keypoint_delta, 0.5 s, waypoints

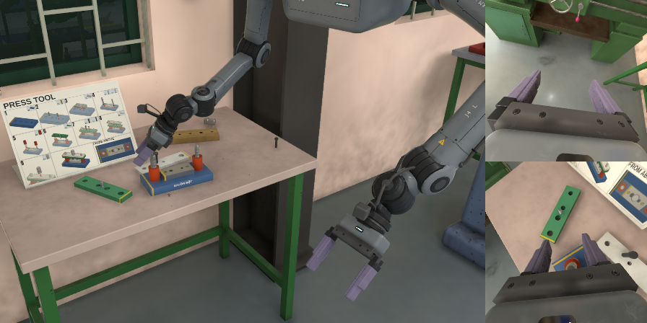R -318 738 1377, -64 77 -7, -9 1 100, 60. L 182 660 733, -59 67 -44, -60 0 80, 94. Base. Camera 854, 1 48 88, 100 -1 0

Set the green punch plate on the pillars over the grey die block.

R349527450524540546623538563 L500500499 B500500500
